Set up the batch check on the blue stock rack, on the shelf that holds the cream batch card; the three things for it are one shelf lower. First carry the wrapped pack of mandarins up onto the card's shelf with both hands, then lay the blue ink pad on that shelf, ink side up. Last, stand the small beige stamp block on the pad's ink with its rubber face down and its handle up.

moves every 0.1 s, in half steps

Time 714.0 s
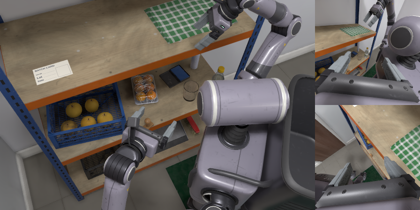C556 R542675444444583505504496600094e626673461 L506679362543529586589501455094e476728284

hold
R500502500 L500502500
R500508500e500508500 L500508500e500508500
R500516500e500516500 L500516500e500516500
R500522500e500524500 L500522500e500522500
R500528500e500530500 L500528500e500530500
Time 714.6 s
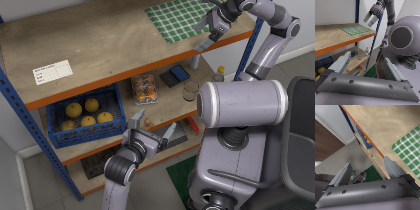C556 R542678444444583505504496600094e626676461 L506682362543529586589501455094e476731284

R500536500e500538500 L500536500e500536500
R500544500e500544500 L500544500e500544500
R500552500e501548502 L500552500e502550499
R500554500e502550503 L500554500e501554497
R500550500e501548502 L500550500e501550497
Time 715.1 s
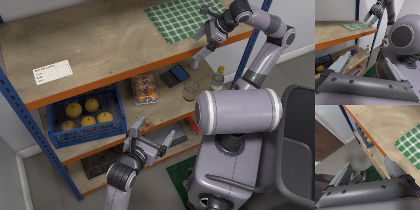C556 R542690444444582505503496600094e626687462 L506694362543528586589501455094e476743283

R500548500e500546500 L500548500e500548500
R500544500e500544500 L500544500e500544500
R500544500e500542500 L500544500e500544500
R500544500e500542500 L500542500e500542500
R500542500e500542500 L500542500e500542500
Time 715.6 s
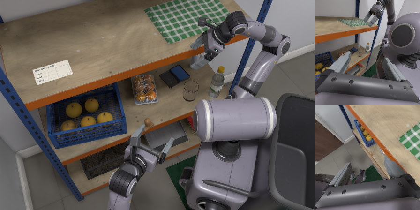C556 R542702444444582505504496600094e626699462 L506706362543528586589501455094e476754283

R500542500e500542500 L500542500e500542500
R500540500e500542500 L500542500e500542500
R500540500e499542498 L500540500e500540500
R500544500e500544500 L500544500e500544500
R500544500e500542500 L500542500e500542500
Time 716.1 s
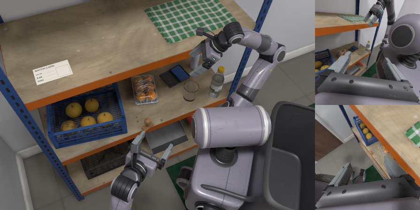C556 R542713444444582505504496600094e626710462 L506717362543528586589501455094e476765283

R500542500e500542500 L500542500e500542500
R500540500e499542498 L500540500e498540501
R500544500e500544500 L500544500e500544500
R500544500e500544500 L500544500e500544500
R500544500e500544500 L500546500e500546500
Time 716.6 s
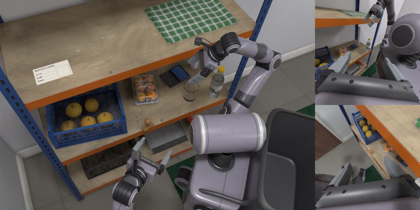C556 R542724444444583505504496600094e626722462 L506728362543529586589501455094e476777283

R500544500e500544500 L500546500e500546500
R500544500e500544500 L500544500e500544500
R500544500e500544500 L500542500e500542500
R500544500e500544500 L500544500e500544500
R500544500e500544500 L500544500e500544500
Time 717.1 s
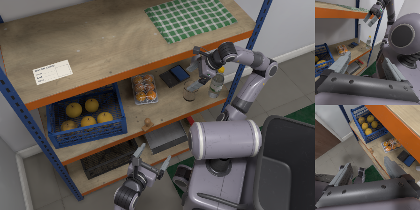C556 R542736444444582505504496600094e626733462 L506740362543528586589501455094e476788283

R500542500e500544500 L500542500e500544500
R500544500e500544500 L500544500e500544500
R500544500e500544500 L500546500e500544500
R500544500e500544500 L500544500e500544500
R500544500e500544500 L500544500e500544500
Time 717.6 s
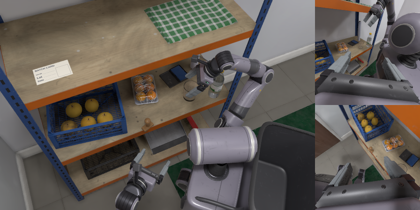C556 R542747444444582505504496600094e626745462 L506751362543529586589501455094e476800283

R500542500e500542500 L500542500e500542500
R500542500e500542500 L500542500e500542500
R500540500e499542498 L500540500e499540503
R500536500e498540497 L500536500e498538504
R500528500e499534494 L500528500e498530504
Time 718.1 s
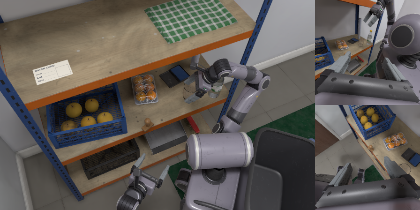C556 R542758444444583505504496600094e626756462 L506762362543529586589501455094e476811283

R500522500e500524496 L500520500e499522503
R500514500e500514500 L500514500
hold
hold
hold
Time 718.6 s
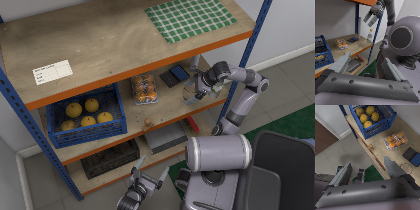C556 R542761444444583505504496600094e626759461 L506765362543529586589501455094e476814284

R494512501499504498500
R484524505499508498500
R470540509500514496500
R461554512499520494500
R450570514498526492500
